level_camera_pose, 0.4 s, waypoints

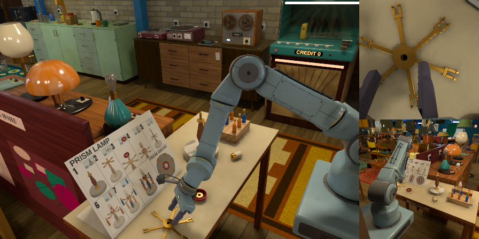R -66 708 678, -55 82 -14, -24 0 97, 52. Camera 760, -3 47 88, 100 6 0
R483677420445582486476500597052

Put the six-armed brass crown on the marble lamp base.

R479685417445582486475500597052
